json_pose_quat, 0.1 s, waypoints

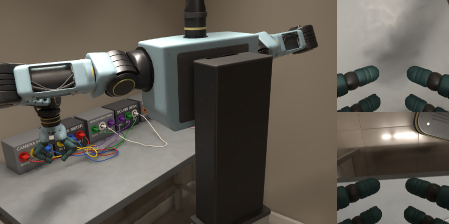R 330 -369 141, 0 0 -100, -25 97 0, 24, tips 19 -20 109, 19 20 109, -19 20 109, -19 -20 109. L 327 368 141, 0 0 -100, 26 97 0, 27, tips 19 21 109, 19 -21 109, -19 -21 109, -19 22 109. Base. Camera -697 551 641, 81 -49 -33, -53 -85 -4
{"right": {"position": [0.330, -0.369, 0.141], "rotation": [0.001, 0.127, -0.992, -0.002], "gripper": 0.024, "thumb": [0.019, -0.020, 0.109], "index": [0.019, 0.020, 0.109], "middle": [-0.019, 0.020, 0.109], "ring": [-0.019, -0.020, 0.109]}, "left": {"position": [0.327, 0.368, 0.141], "rotation": [0.001, -0.130, -0.992, -0.002], "gripper": 0.027, "thumb": [0.019, 0.021, 0.109], "index": [0.019, -0.021, 0.109], "middle": [-0.019, -0.021, 0.109], "ring": [-0.019, 0.022, 0.109]}, "base": [0.000, 0.000, 0.000]}

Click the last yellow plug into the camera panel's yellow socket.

{"done": true}
